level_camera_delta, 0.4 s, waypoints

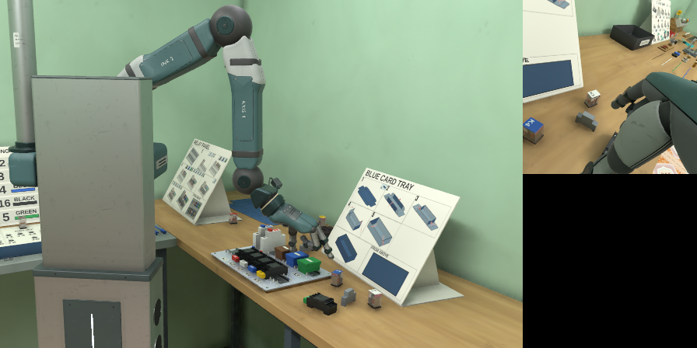R 130 430 1251, 29 92 26, 78 -7 -62, 66, tips 15 -8 124, 16 102 125, 6 44 74. Base. Camera 556, 0 19 98, 100 -2 0

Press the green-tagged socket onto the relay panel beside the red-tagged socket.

R500500500500500500499t500500500i500500501m500500500 B500500419
